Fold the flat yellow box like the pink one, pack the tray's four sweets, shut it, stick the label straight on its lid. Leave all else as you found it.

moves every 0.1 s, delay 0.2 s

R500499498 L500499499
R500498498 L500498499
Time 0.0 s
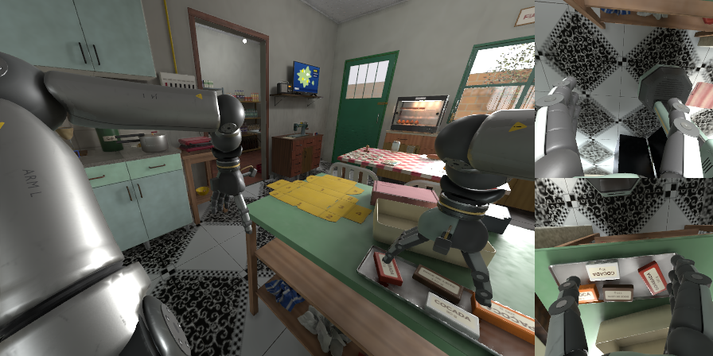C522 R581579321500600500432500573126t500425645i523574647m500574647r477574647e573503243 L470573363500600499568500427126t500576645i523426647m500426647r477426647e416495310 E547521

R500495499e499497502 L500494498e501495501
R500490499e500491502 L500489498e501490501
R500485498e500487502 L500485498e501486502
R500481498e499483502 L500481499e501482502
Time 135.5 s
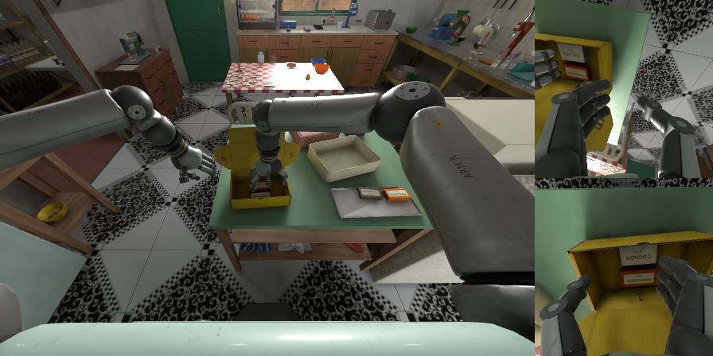C549 R502635364500600507400501493097t500441645i523557646m500557647r477557647e562538322 L438621360519596519403521492040t500530645i523472647m500472647r477473647e373544294 E500549

R555499501500502500500e542498491
R555498501501503500500e543498488
R555498501e541499486
R556498501500502500500e538500485
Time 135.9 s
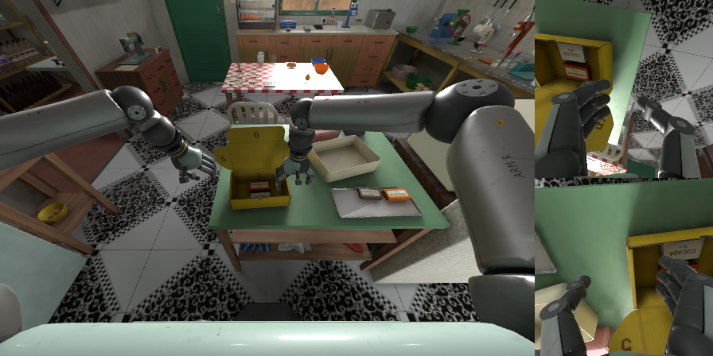C549 R526634365500600508400500497097t500441645i523557646m500557647r477557647e582536317 L438621360519596519403521492040t500530645i523472647m500472647r477473647e373544294 E500549

R556499501500502500500e535500484
R556499502501503500500e534499482
R556500502e532500481
R555503502501502500500e527503483
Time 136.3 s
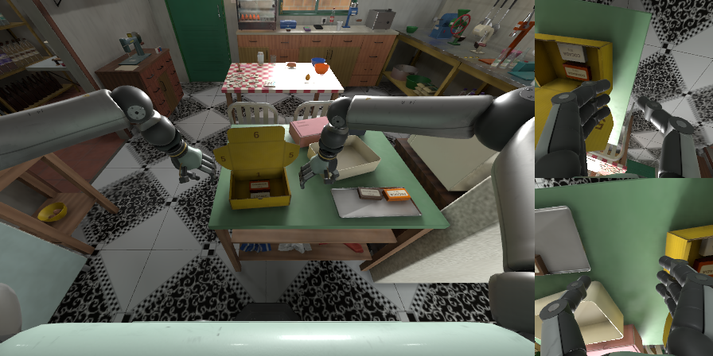C549 R551634366500600509400500500097t500441645i523557646m500557647r477557647e599536310 L438621360519596519403521492040t500530645i523472647m500472647r477473647e373544294 E500549

R555508501501503500500e525506483
R554510501e522507484
R554511502501502500500e520509485
R554511502501502499500e517507486
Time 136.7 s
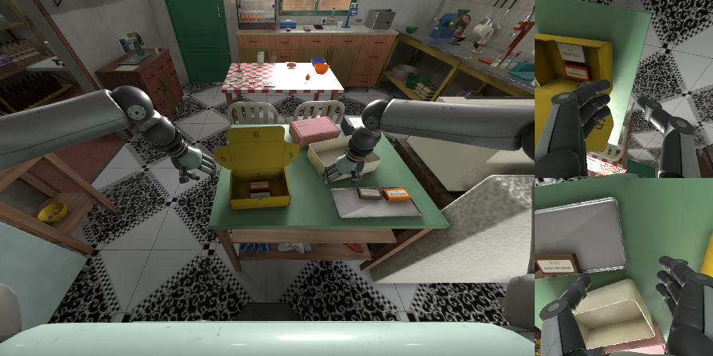C549 R571636367500599510400500503097t500441645i523557646m500557647r477557647e608536303 L438621360519596519403521492040t500530645i523472647m500472647r477473647e373544294 E500549

R553512501501502499500
R553512501501503500500
R553512501501503500500
R541509500
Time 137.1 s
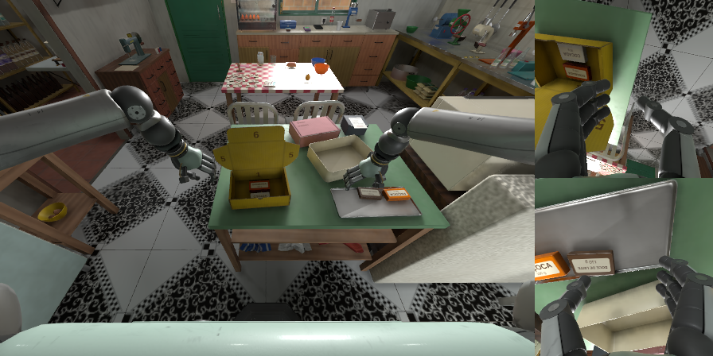C549 R598642369501599511400500507097t500441645i523557646m500557647r477557647e618541295 L438621360519596519403521492040t500530645i523472647m500472647r477473647e373544294 E500549

R519504500
hold
R498498499
hold
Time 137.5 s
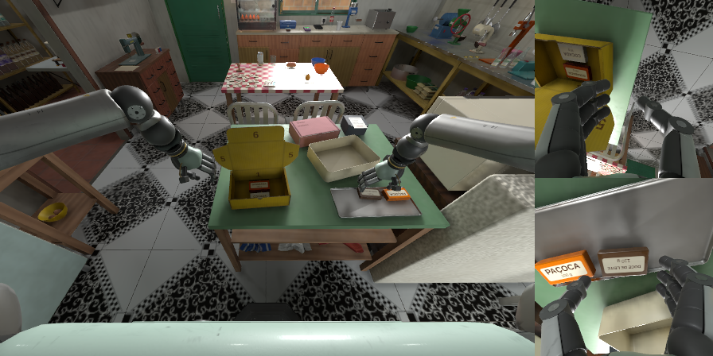C549 R609645370501599512400500508097t500441645i523557646m500557647r477557647e620543293 L438621360519596519403521492040t500530645i523472647m500472647r477473647e372544294 E500549

R499505499
R499516499
R500523498
R500522499501500500500
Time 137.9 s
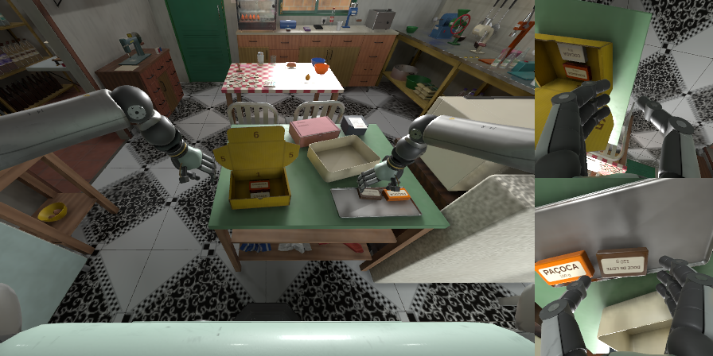C549 R609649370501599512400500508097t500441645i523557646m500557647r477557647e619545294 L438621360519596519403521492040t500530645i523472647m500472647r477473647e373544295 E500549

R499516499
R499508499
R500502499
R500500499
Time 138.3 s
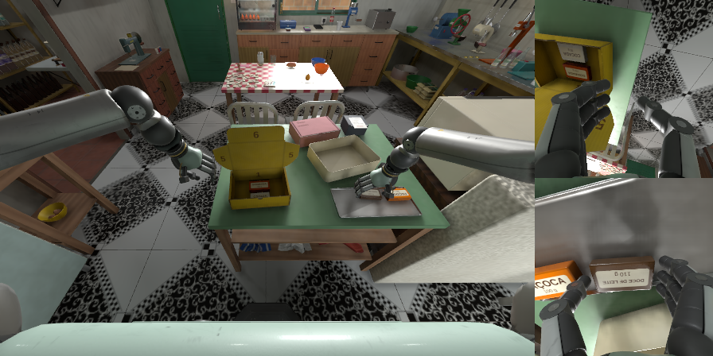C549 R608656369501599512400500508097t500441645i523557646m500557647r477557647e619548295 L438621360519596519403521492040t500530645i523472647m500472647r477473647e373544294 E500549

hold
Rt500503500i500498500r500499500
Rt500506500i500494500m500496500r500496500
Rt500510500i500491500m500493500r500492500
Rt500511500i500489500m500490500r500490500
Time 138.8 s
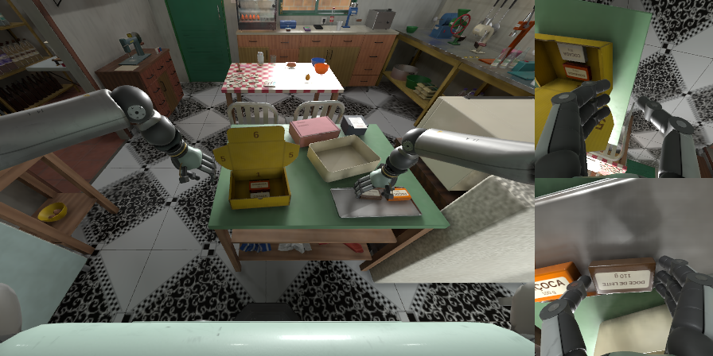C549 R609656369501599513400500508095t500443645i523555646m500556647r477556647e619549295 L438621360519596519403521492040t500530645i523472647m500472647r477473647e373544294 E500549

Rt500498500i500500501m500489500r500489500
Rt500500501i500499501m500501500r500501500
Rt500505501i500498500m500501500r500501500
Rt500512501i500494500m500501500r500501500
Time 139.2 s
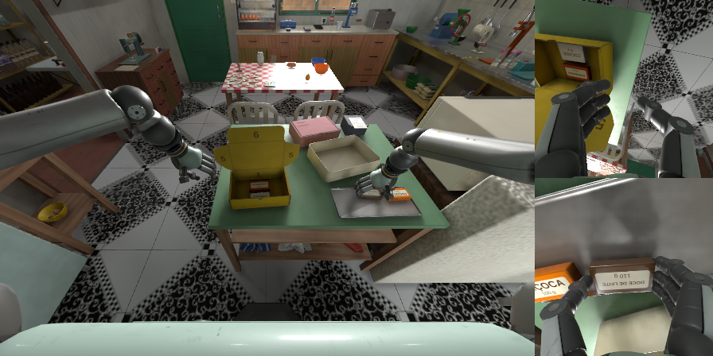C549 R609656369501599513400500508089t500443645i523552647m500550647r477549647e619549295 L438621360519596519403521492040t500530645i523472647m500472647r477473647e373544294 E500549

Ri500495500r500498500
Rt500511500i500492500m500495500r500494500
Rm500494500
hold
Ri500492500
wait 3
R499496499
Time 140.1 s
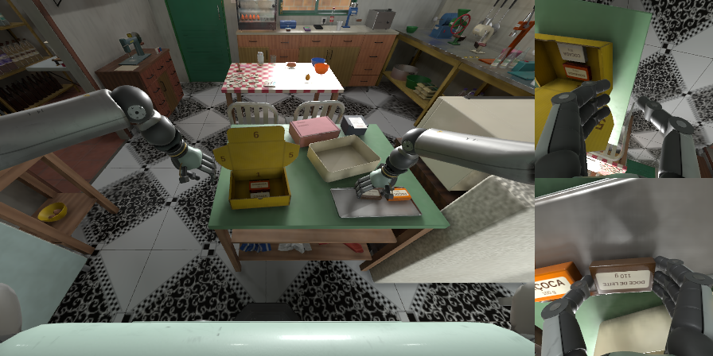C549 R609656369501599513400500508087t500446645i523551647m500551647r477551647e619549295 L438621360519596519403521492040t500530645i523472647m500472647r477473647e373544294 E500549

R499481499
R497466499
R483467500500499500500
R467475501500498500500
R454482503500498500500
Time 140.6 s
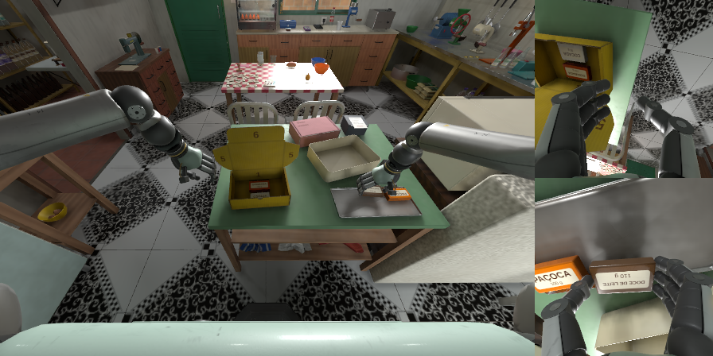C549 R607647369501599513400500508087t500446645i523551647m500551647r477551647e620544293 L438621360519596519403521492040t500530645i523472647m500472647r477473647e372544294 E500549

R450486503499498500500
R448487504499498500500
R447487503500498500500
R448488502500498500500
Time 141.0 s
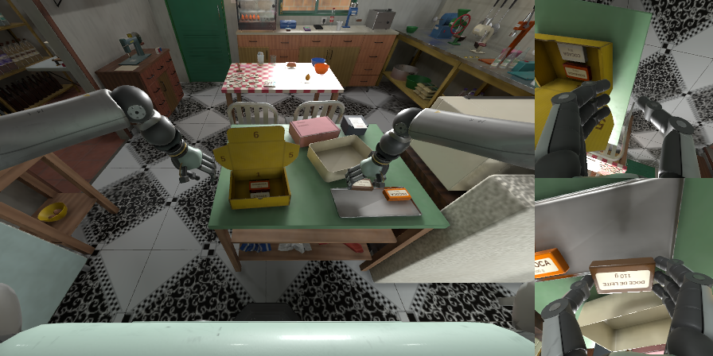C549 R588640371501599512400500505087t500446645i523551647m500551647r477551647e614541299 L438621360519596519403521492040t500530645i523472647m500472647r477473647e373544294 E500549

R449488503500498500500e474495520
R448488503500498500500e470493521
R448489503e470494519
R447490503500498501500e466497520
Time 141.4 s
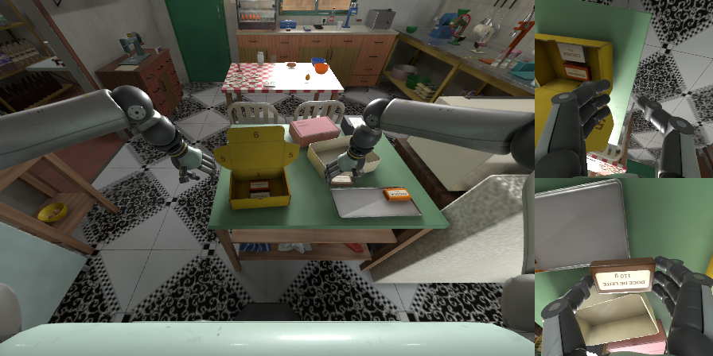C549 R568636372501599512400500502087t500446645i523551647m500551647r477551647e606540305 L438621360519596519403521492040t500530645i523472647m500472647r477473647e373544294 E500549

R447492503500498501500e464498519
R449495503500498500500
R449496504501498500500
R447497503501498500500
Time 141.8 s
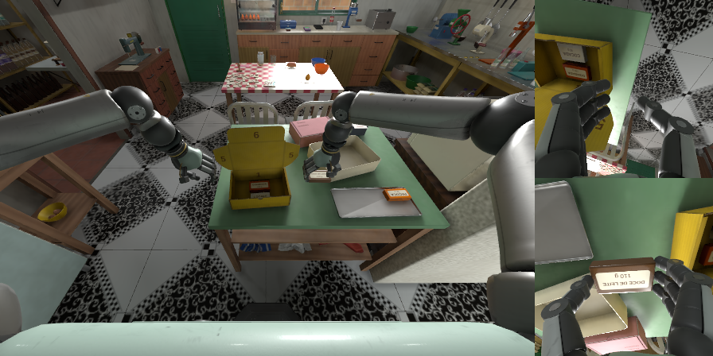C549 R542632374500599512400500499087t500446645i523551647m500551647r477551647e589538315 L438621360519596519403521492040t500530645i523472647m500472647r477473647e373544294 E500549

R447497503500498500500
R449497503500498500500
R448497503e452501508
R448497502501498501500e449496505
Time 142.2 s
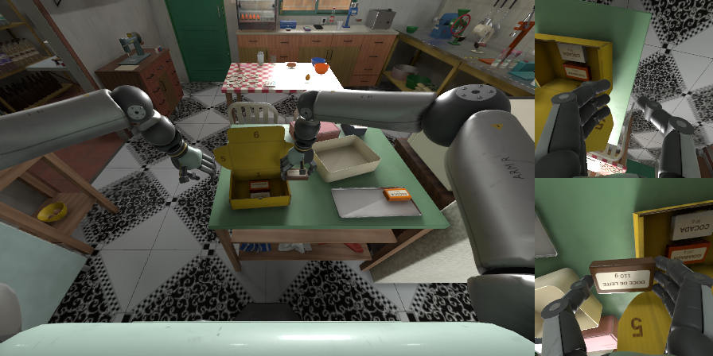C549 R519631376500599512400500496087t500446645i523551647m500551647r477551647e570539321 L438621360519596519403521492040t500530645i523472647m500472647r477473647e373544294 E500549

R451497503501498501500e447496502
R454498503500498500500e448501499
R461502502500498500500e455506497
R474513501501498500500
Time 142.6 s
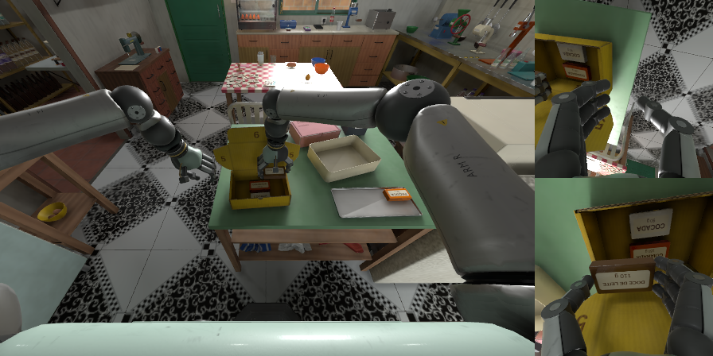C549 R500631377499599512400500494087t500446645i523551647m500551647r477551647e554537322 L438621360519596519403521492040t500530645i523472647m500472647r477473647e373544294 E500549

R484525500501498500500
R494534500
R500538499
R502531498
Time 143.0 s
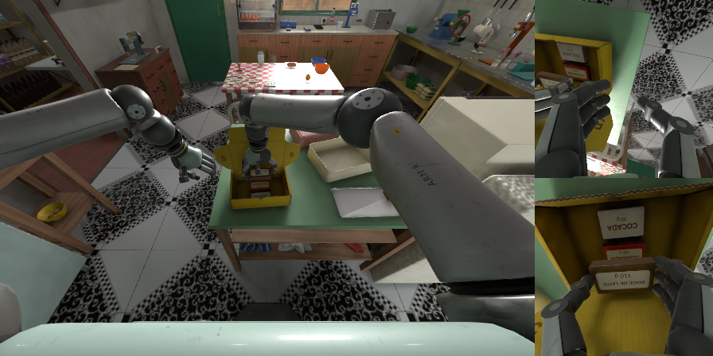C549 R486639378499599512400501491087t500446645i523551647m500551647r477551647e538545321 L438620360519596519403521492040t500530645i523472647m500472647r477473647e374543294 E500549

R502520498
R501509498
R501502498
R501500498
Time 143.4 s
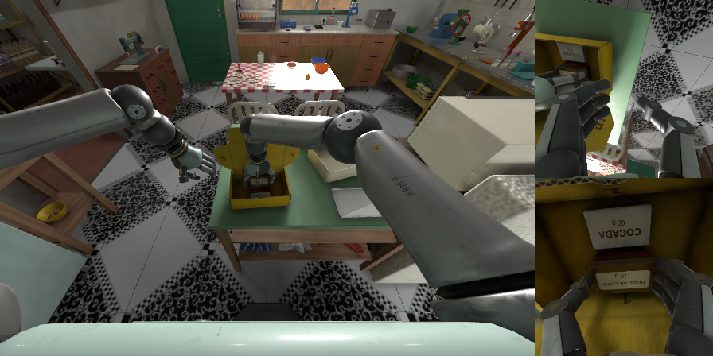C549 R486651378499599513400500491087t500446645i523551647m500551647r477551647e537551321 L438621360519596519403521492040t500530645i523472647m500472647r477473647e373543294 E500549

hold
hold
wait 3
R503499498
hold
